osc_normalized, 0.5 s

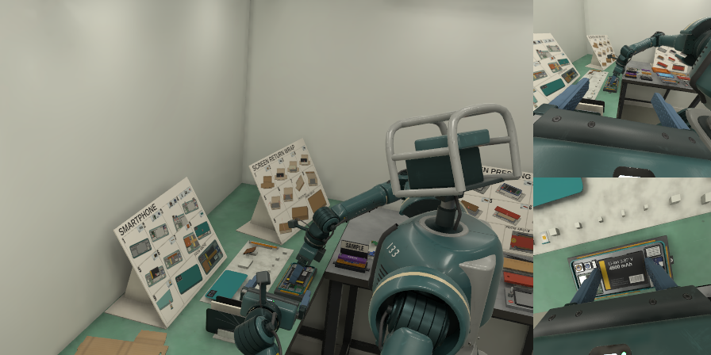R 416 -333 38, 34 0 -94, 0 -100 0, 77. L 346 109 255, 5 -99 -10, -99 -4 -10, 110. Base. Camera 67 1150 936, 28 -89 -36, -94 -32 6

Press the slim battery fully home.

[0.001, 0.000, 0.009, 0.000, 0.000, 0.000, -0.68, 0.000, 0.000, 0.000, 0.000, 0.000, 0.000, -1.00, 0.000, 0.000, 0.000]
